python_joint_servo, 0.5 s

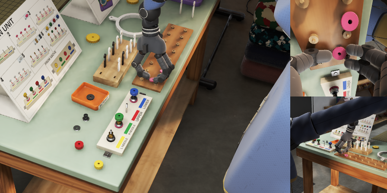R joints 117 35 -117 120 -61 29 -9, 591 -89 878, -25 18 -95, -97 -11 23, 23, tips 0 -23 158, 15 22 160, -15 22 160. Torso joints 543. Base. Camera -86 1071 2071, 37 -62 -69, -82 -56 6
arm.servo_j([2.049, 0.618, -2.037, 2.100, -1.060, 0.509, -0.161])
arm.gripper.move(0.023)
arm.move_thumb(0.000, -0.023, 0.158)
arm.move_index(0.015, 0.022, 0.160)
arm.move_middle(-0.015, 0.022, 0.160)
torso.move(0.543)
base.move(0.000, 0.000, 0.000)

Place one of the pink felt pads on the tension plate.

arm.servo_j([2.048, 0.618, -2.037, 2.101, -1.059, 0.508, -0.159])
arm.gripper.move(0.012)
arm.move_thumb(0.000, -0.018, 0.158)
arm.move_index(0.015, 0.016, 0.160)
arm.move_middle(-0.015, 0.015, 0.160)
